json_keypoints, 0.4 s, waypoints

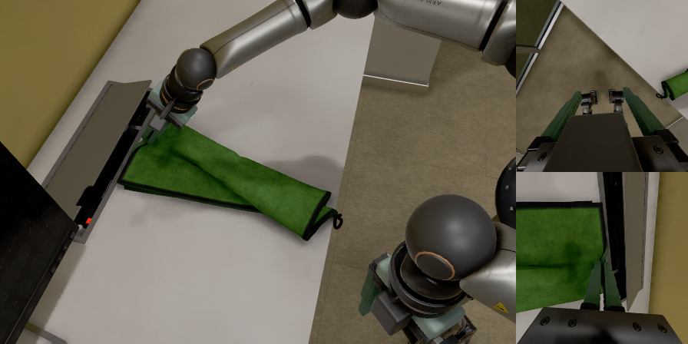R 554 -621 33, 37 -35 -86, 44 -75 50, 4. L 473 -31 213, 0 0 -100, 0 -100 0, 80. Camera 708 74 798, -30 -53 -79, -86 50 0
{"right": {"points": [509.7, -578.4, 136.4, 548.7, -611.9, 27.3, 559.3, -630.0, 39.3]}, "left": {"points": [473.0, -30.9, 332.8, 472.9, -80.9, 212.8, 472.9, 19.1, 212.8]}}

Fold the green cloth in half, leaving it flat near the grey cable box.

{"right": {"points": [505.2, -583.0, 136.5, 544.4, -618.9, 28.5, 553.0, -634.0, 38.4]}}
